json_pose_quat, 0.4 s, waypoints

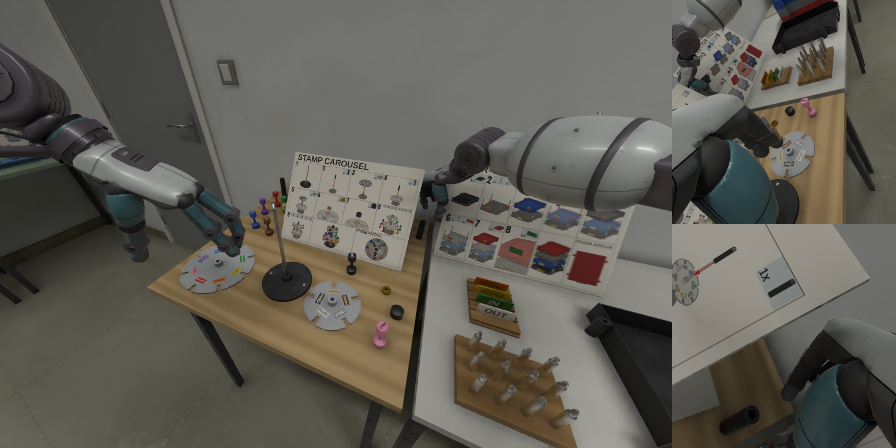R 955 -15 122, 10 -13 -99, 78 63 0, 25, tips 21 27 153, 22 89 155, 9 54 93. L 418 362 259, 0 0 -100, -51 86 0, 119, tips 22 14 152, 30 -130 154, 6 -130 154. Base. Head 22 35. Camera 256 33 499, 76 31 -57, 38 -92 0
{"right": {"position": [0.955, -0.015, 0.122], "rotation": [0.075, 0.430, 0.899, -0.036], "gripper": 0.025, "thumb": [0.021, 0.027, 0.153], "index": [0.022, 0.089, 0.155], "middle": [0.009, 0.054, 0.093]}, "left": {"position": [0.418, 0.362, 0.259], "rotation": [0.000, 0.263, -0.965, 0.000], "gripper": 0.119, "thumb": [0.022, 0.014, 0.152], "index": [0.030, -0.130, 0.154], "middle": [0.006, -0.130, 0.154]}, "base": [0.000, 0.000, 0.000], "head": [0.392, 0.609]}

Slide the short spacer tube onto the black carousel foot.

{"right": {"position": [0.951, -0.001, 0.084], "rotation": [0.078, 0.430, 0.899, -0.036], "gripper": 0.024, "index": [0.022, 0.090, 0.154]}}
